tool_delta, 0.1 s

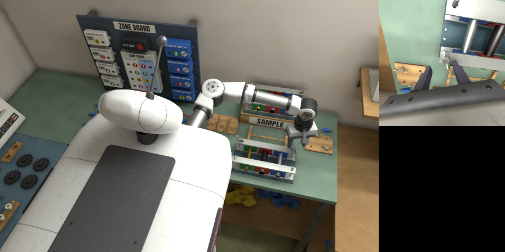R 375 1096 785, 0 100 -1, -100 0 -8, 50. Base. Camera 2034, -6 76 64, 100 8 0

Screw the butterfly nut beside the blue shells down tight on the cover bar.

R494474500500499499500 B500500500
